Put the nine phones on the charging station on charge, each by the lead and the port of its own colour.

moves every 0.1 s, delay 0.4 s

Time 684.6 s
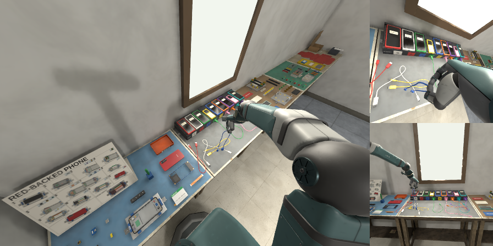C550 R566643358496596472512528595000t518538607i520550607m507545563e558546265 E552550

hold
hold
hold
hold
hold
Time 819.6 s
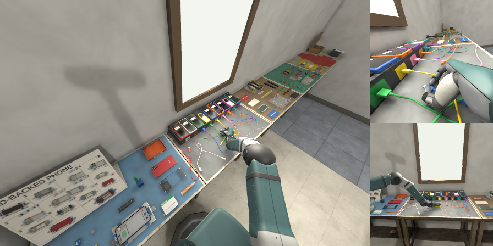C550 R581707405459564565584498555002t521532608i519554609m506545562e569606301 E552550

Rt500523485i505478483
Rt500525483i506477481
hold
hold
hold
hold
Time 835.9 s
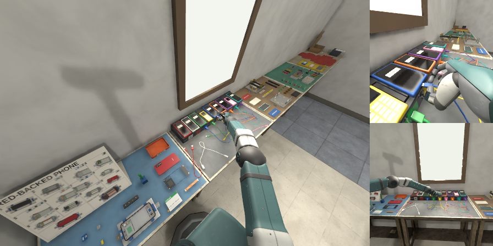C550 R575690426458578547576502565000t516537606i527557608m507546562e565613302 E552550

Rt503511494i503487491m500500499
Rt503509494i503488492
Rm500499500
R500499501m500500501
R499499502
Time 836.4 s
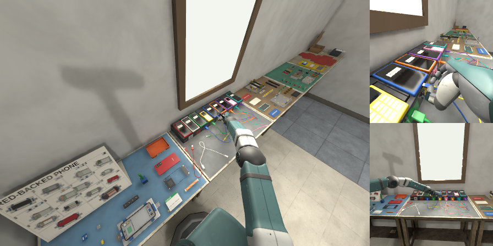C550 R575691426458578547576502565000t516537606i518559610m507546562e565613302 E552550

Rt502511494
Rt502513493i500486491
R499500501t503515491i501484489
Rt504517490i500483488
Rt503511495i499491495
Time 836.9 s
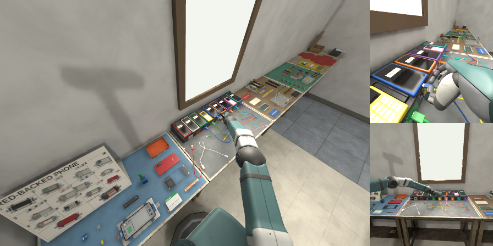C550 R575690427458578547576502565000t517537606i521559609m507545562e565614302 E552550

Rt504512494i501489494
Rt503508496i501493496m500499502
Rt502498500i499503499m500498506
Rt502488503i498512501m500499508
Rt501486502i498514502m500501507
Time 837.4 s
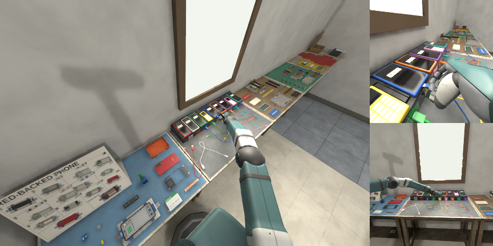C550 R575690427458578547576502565000t516543604i520552606m507545562e565614302 E552550

Rt500487503m500500502
Rt499494501m500500502
Rt500497500m500499503
hold
R503499498
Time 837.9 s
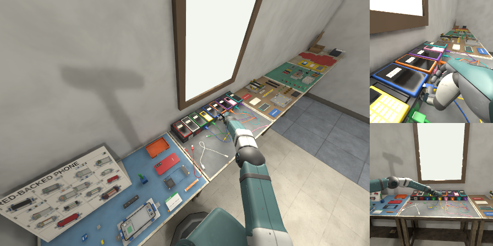C550 R575690427458578547576502565011t517529606i518566608m507544571e565614302 E552550

R506498496
R506498495
R503499497500500500500
hold
hold
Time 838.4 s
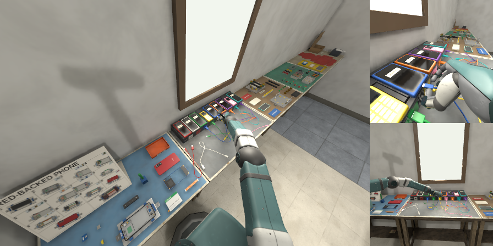C550 R576690426458578547576502565013t517527606i518566608m507543574e565613302 E552550

R502504499502501500500
R504508499503501500500
R505510499504502500500
R504508499504502501500
R503505498503501501500
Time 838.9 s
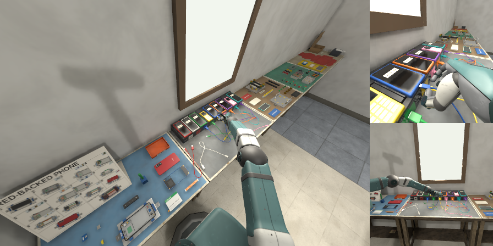C550 R577690426458577548577501564013t517527606i518566608m507543574e566612302 E552550

hold
hold
R500500500t500505500i500495500
hold
Ri500495500
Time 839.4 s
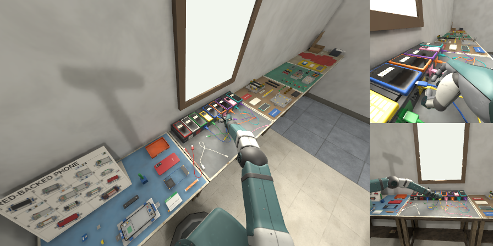C550 R579694425459574553578498563013t517527606i518566608m507543574e566614302 E552550

Ri500495500
Rt500501500i501495500
Rt500502500
Rt500503500
Rt500504500
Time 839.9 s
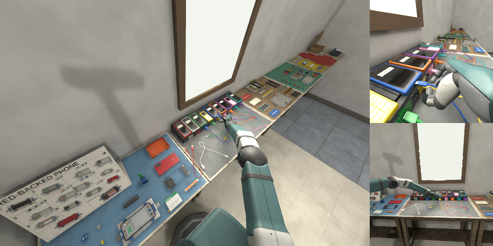C550 R579694425459574553578498563005t517532606i518561608m507543574e566614302 E552550

hold
Rt500500499i500498499
Rt500501498i500496498m500500498
Rt500499500i500499500m500500501
Rt500502499i500498499m500500499
